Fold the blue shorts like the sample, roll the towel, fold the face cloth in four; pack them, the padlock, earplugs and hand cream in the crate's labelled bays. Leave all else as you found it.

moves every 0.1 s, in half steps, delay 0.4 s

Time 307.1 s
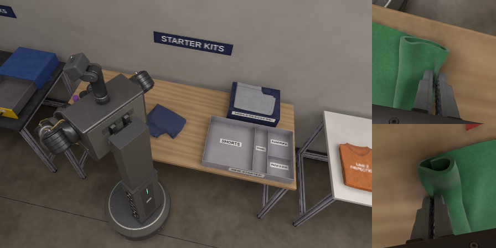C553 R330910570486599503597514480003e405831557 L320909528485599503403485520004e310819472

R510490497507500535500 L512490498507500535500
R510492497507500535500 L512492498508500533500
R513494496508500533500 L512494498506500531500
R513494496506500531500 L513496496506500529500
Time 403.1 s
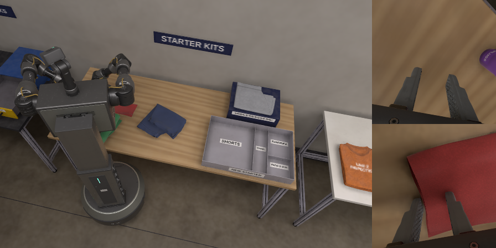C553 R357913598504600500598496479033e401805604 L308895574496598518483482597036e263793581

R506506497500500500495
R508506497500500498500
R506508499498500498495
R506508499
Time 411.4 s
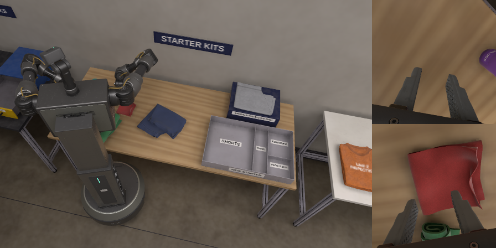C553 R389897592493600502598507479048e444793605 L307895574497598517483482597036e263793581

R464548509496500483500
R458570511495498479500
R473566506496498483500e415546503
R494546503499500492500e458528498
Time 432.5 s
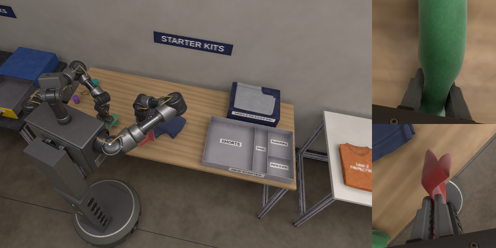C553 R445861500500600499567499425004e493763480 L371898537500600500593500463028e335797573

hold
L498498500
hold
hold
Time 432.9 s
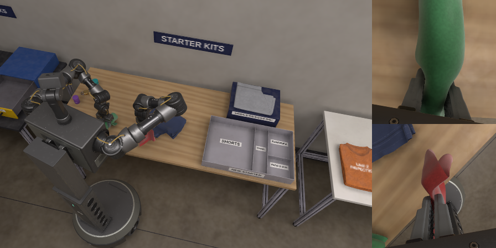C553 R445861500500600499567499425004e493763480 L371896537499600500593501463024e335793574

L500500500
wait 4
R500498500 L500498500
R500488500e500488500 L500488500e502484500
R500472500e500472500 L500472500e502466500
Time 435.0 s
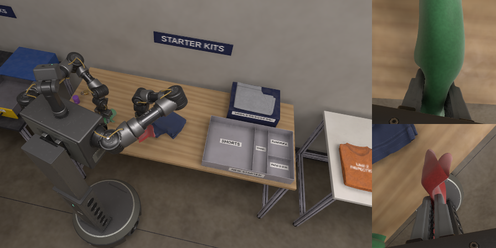C553 R444849500500600499567499425004e493750481 L371883537499600500593501463024e335780574

R491506537500464500500 L522478515500472498500
R489506537500462500500 L522478515500470500500
R489504537500462500500 L522478513500472500500
R491504537502462500500 L523478511500472500500
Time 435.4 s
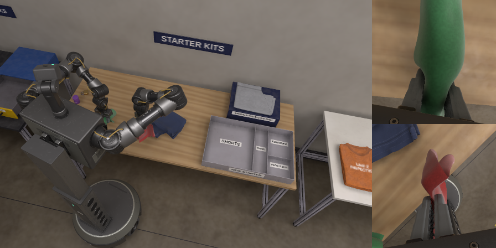C553 R444849503500600499573499432004e492751482 L372881538500600500595500470024e336779574

R491506537502462500500 L520478513500472500500
R491506537500462500500 L522476513500472500500
R491506537500462500500e481500522 L522476513500470500500
R489504537500464500500e479496521 L522478513500470500500
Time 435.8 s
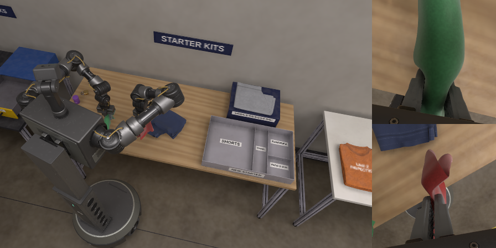C553 R442850510501600499587499451004e490752486 L376878540500600500599500487024e336777574

R489504537502464500500e483498518 L522478513500472500500
R489504537502462500500e481502520 L520480513502474500500
R491506537500462500500e481502520 L513486508502482500500
R491506535500462500500e477502521 L506494503
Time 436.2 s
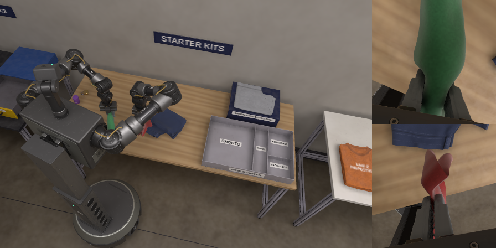C553 R440852517500600499597499476004e486752490 L381873543500600500600500508024e337774573

R491506537500462500500e479500519
R489504535502464500500
R493502521502478500500
R499500508
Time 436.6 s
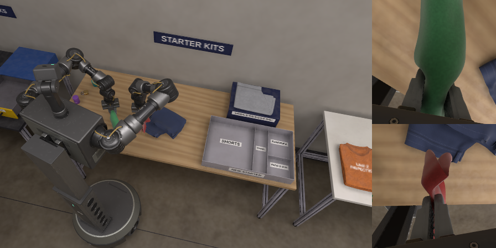C553 R438853525500600500600500503004e482753495 L384870545500600501597500523024e339772573

hold
hold
hold
hold
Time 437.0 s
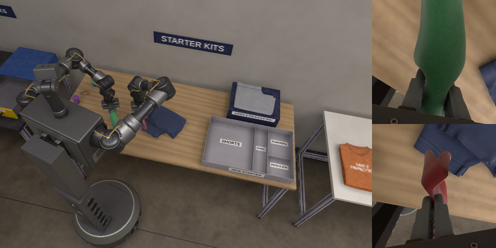C553 R436854531500600500597500523004e478753498 L384870546500600501597500523024e339772573

B501500497
B502500490
B503500482
B504500474
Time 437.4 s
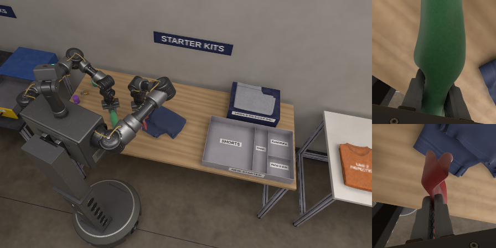C553 R437854531500600501597500523004e478753498 L384870545500600501597500523024e339772573

L504500499 B506500466
R502500498 B508500458
B509500452
B510500446
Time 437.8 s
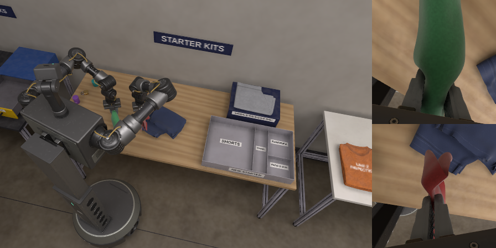C553 R440853529500600501598500519004e479753496 L388870545500600501598500520024e342772574

R500500498 L500498498 B511499439
B513499433
L502498498500502500500 B513499429
R502500498 L502500498 B514499424
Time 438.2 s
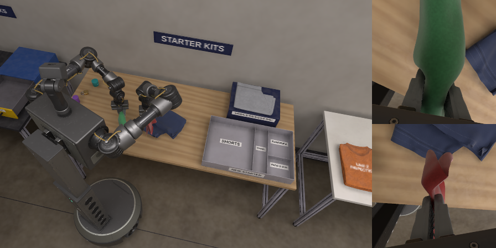C553 R454854518500600501600500505004e489753479 L405870542500600501600500506024e365772577

B515499420
B516499416
B516499414
B516499413
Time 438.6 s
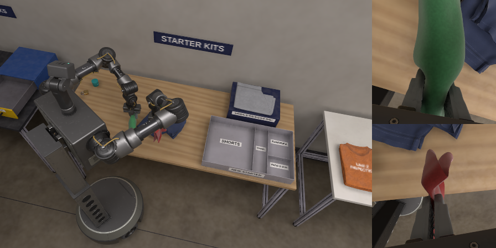C553 R468854504500600500599500488004e495753462 L424870535500600500599500488024e387772577

B517499411
R498498498 B517498410
B517498410
B516498413
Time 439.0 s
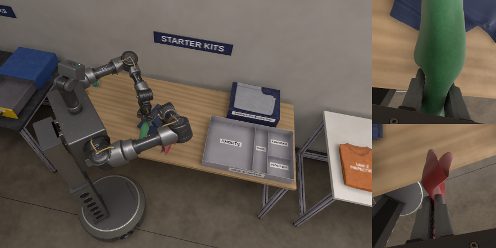C553 R484854480500600500594500465004e499753433 L448870521500600500594500465024e421772570

B516498414
B515498417
L498498500 B515499420
B514499425
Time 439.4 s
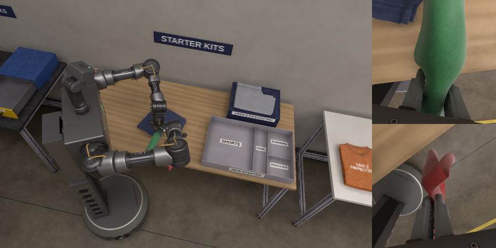C553 R494854447501600500580500440004e495753394 L472870497500600500580500440024e463772549

B513499428
R500500502 B512499433
B512499438
B511499445
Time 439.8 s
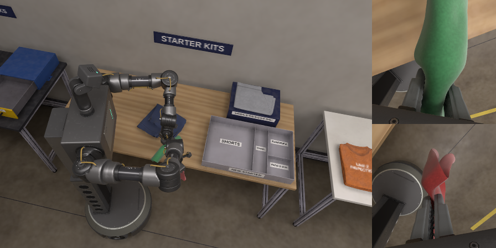C553 R495854423501600500566500425004e487753374 L483870476500600500566500425024e483772532

B509499452
L499500504 B507499459
R499498504 B506499467
B505499474
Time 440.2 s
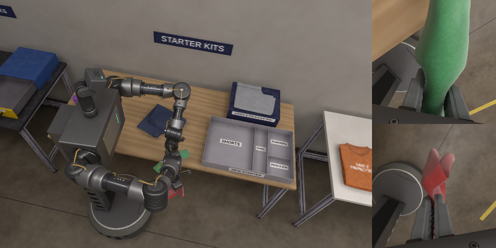C553 R492854401501600500551500414004e475753354 L491870455500600500551500414024e501772509

B503499482
R502500502500500502500 L500498502 B502499490
B502499496
B505499499
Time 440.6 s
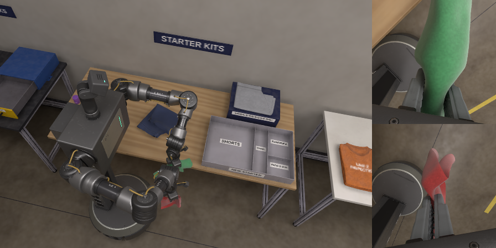C553 R488854387501600500540500408004e463753341 L493870441501600500540500408024e512772491

B511499500
B519499501
B526500504
B533500506
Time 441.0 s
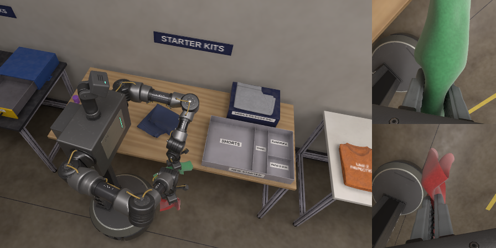C553 R488853385500600500538500408004e463753339 L494869439501600500538500408024e513772488

B540500505
R502500502 B545500504
B550500505
B556500504
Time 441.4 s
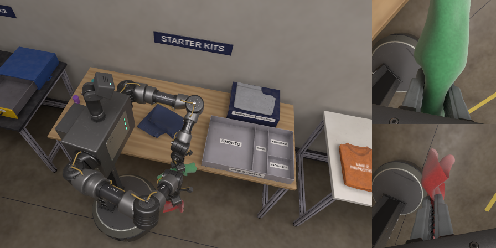C553 R497854382500600500538500407004e472753336 L503869435501600500538500407024e523772485

B561500504
L504502499 B564501504
B568501504
B571501503
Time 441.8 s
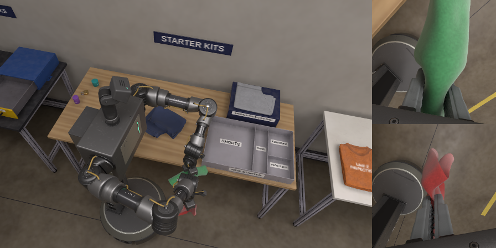C553 R513853377500600500538500407004e485753332 L519869431501600500538500407024e537772481

B572501501
B573501501
B575501500
B575501500
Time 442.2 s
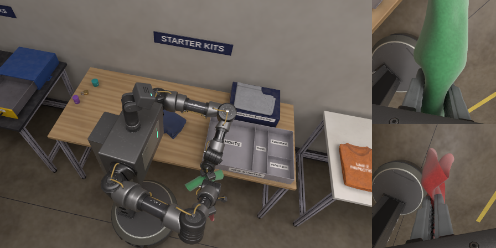C553 R543854368500600500539500408004e518753322 L549870422501600500538500408024e568772472

B574501500
B571500499
B569500499
B568500500
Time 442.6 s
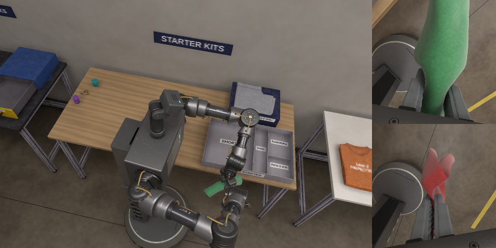C553 R572853360500600500539500408004e547753314 L578870414501600500539500408024e597772463

B564501501
B560500500
B555500499
B550500499
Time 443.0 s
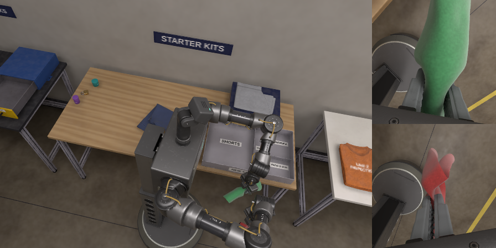C553 R600854351500600500539500408004e575753305 L605870405500600500539500408024e625772455

B545500501
B539500500
B532500500
B526500500
